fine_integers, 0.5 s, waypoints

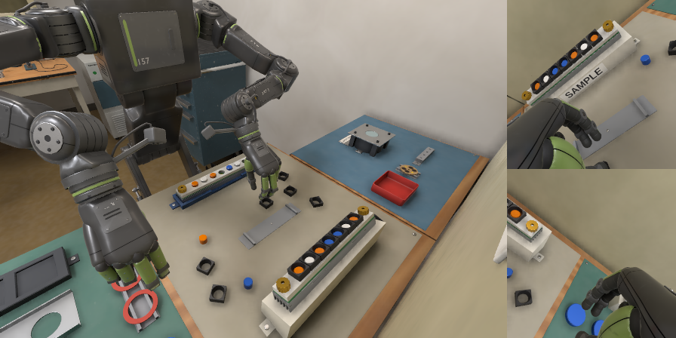R 607 -276 163, 0 1 -100, 100 -1 0, 26, tips 15 26 124, 24 67 126, 6 67 126, -10 40 66, -21 39 60. L 523 34 84, 0 0 -100, -100 0 0, 25, tips 15 -27 124, 24 -67 126, 6 -67 125, -10 -40 66, -22 -39 60. Base. Camera 870 -289 520, -60 52 -61, 65 76 1
60729,-27593,16260,-22310,-22071,-71,2565,1481,2649,12444,2388,6721,12582,622,6706,12568,-956,3987,6604,-2119,3860,5986,52295,3426,8370,22167,-22226,3,2507,1463,-2666,12447,2366,-6689,12551,612,-6657,12487,-1017,-4038,6618,-2163,-3857,5975,0,0,0

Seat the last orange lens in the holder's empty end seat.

60725,-27625,16283,-22310,-22073,-76,2608,1495,2645,12444,2390,6714,12584,624,6734,12568,-960,3983,6595,-2088,3910,5949,51215,-12524,5187,22178,-22242,30,2512,1482,-2667,12422,2368,-6683,12553,615,-6652,12490,-1028,-4023,6556,-2135,-3854,5979,-1,-6,-3
